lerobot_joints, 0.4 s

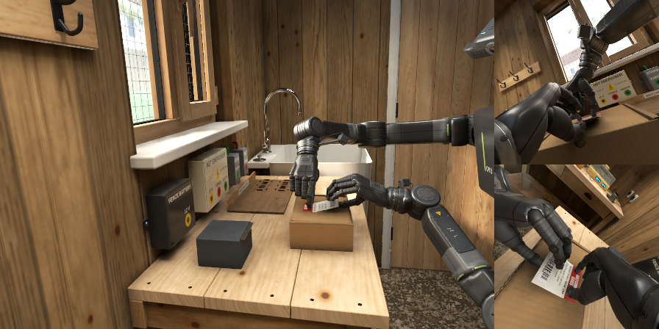R joints 94 15 -76 67 103 -70 -38, 573 35 890, 0 0 -100, 6 100 0, 17, tips 15 24 124, 15 69 125, 6 43 75, -10 40 66, -22 39 60. L joints 27 15 -51 126 -53 -63 70, 507 33 906, 86 -16 -48, -50 -17 -85, 24, tips 14 -24 124, 21 -63 126, 4 -63 126, -13 -63 122, -28 -66 110. Torso joints 187. Base. Camera 512 968 1209, 24 -95 -21, -97 -24 -5
{"right_j1.pos": 94.3, "right_j2.pos": 15.1, "right_j3.pos": -76.0, "right_j4.pos": 67.3, "right_j5.pos": 102.8, "right_j6.pos": -69.7, "right_j7.pos": -38.2, "right_grip.pos": 18, "right_thumb_x.pos": 15.3, "right_thumb_y.pos": 24.1, "right_thumb_z.pos": 124.4, "right_index_x.pos": 14.7, "right_index_y.pos": 69.4, "right_index_z.pos": 125.3, "right_middle_x.pos": 6.3, "right_middle_y.pos": 43.1, "right_middle_z.pos": 74.6, "right_ring_x.pos": -9.7, "right_ring_y.pos": 40.2, "right_ring_z.pos": 66.4, "right_little_x.pos": -21.6, "right_little_y.pos": 39.0, "right_little_z.pos": 59.9, "left_j1.pos": 26.8, "left_j2.pos": 15.3, "left_j3.pos": -50.7, "left_j4.pos": 126.4, "left_j5.pos": -53.2, "left_j6.pos": -63.3, "left_j7.pos": 69.9, "left_grip.pos": 25, "left_thumb_x.pos": 13.9, "left_thumb_y.pos": -24.4, "left_thumb_z.pos": 123.6, "left_index_x.pos": 20.7, "left_index_y.pos": -63.1, "left_index_z.pos": 125.6, "left_middle_x.pos": 4.1, "left_middle_y.pos": -62.9, "left_middle_z.pos": 125.5, "left_ring_x.pos": -12.9, "left_ring_y.pos": -63.4, "left_ring_z.pos": 121.9, "left_little_x.pos": -28.0, "left_little_y.pos": -65.5, "left_little_z.pos": 109.5, "t1.pos": 186.6, "forward.pos": 0.0, "left.pos": 0.0, "turn_left.pos": 0.0}

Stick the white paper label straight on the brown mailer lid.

{"right_j1.pos": 93.8, "right_j2.pos": 15.2, "right_j3.pos": -76.3, "right_j4.pos": 67.4, "right_j5.pos": 102.5, "right_j6.pos": -69.4, "right_j7.pos": -38.2, "right_grip.pos": 17, "right_thumb_x.pos": 15.1, "right_thumb_y.pos": 24.4, "right_thumb_z.pos": 124.5, "right_index_x.pos": 14.5, "right_index_y.pos": 70.7, "right_index_z.pos": 125.6, "right_middle_x.pos": 6.3, "right_middle_y.pos": 43.1, "right_middle_z.pos": 74.6, "right_ring_x.pos": -9.7, "right_ring_y.pos": 40.2, "right_ring_z.pos": 66.6, "right_little_x.pos": -21.4, "right_little_y.pos": 39.0, "right_little_z.pos": 60.0, "left_j1.pos": 26.8, "left_j2.pos": 15.2, "left_j3.pos": -50.7, "left_j4.pos": 126.7, "left_j5.pos": -53.1, "left_j6.pos": -63.5, "left_j7.pos": 69.7, "left_grip.pos": 23, "left_thumb_x.pos": 17.2, "left_thumb_y.pos": -26.8, "left_thumb_z.pos": 124.8, "left_index_x.pos": 20.8, "left_index_y.pos": -63.1, "left_index_z.pos": 126.1, "left_middle_x.pos": 4.1, "left_middle_y.pos": -63.2, "left_middle_z.pos": 125.2, "left_ring_x.pos": -12.9, "left_ring_y.pos": -63.3, "left_ring_z.pos": 121.9, "left_little_x.pos": -27.9, "left_little_y.pos": -65.7, "left_little_z.pos": 109.5, "t1.pos": 186.3, "forward.pos": -0.1, "left.pos": 0.1, "turn_left.pos": 0.0}
